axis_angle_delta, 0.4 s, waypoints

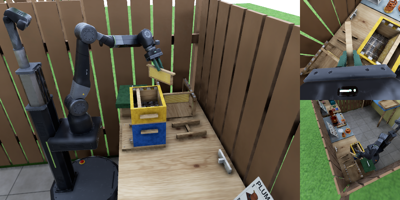R 592 127 404, 40 -43 -81, -74 -68 -1, 19. Base. Camera 483 -1147 948, 3 85 -52, 100 -5 -3

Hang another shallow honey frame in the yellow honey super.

position: -6.8 -11.7 2.8; rotation: 0.00 0.02 -1.00 27.8; gripper: 0.0
base: 0.0 0.0 0.0
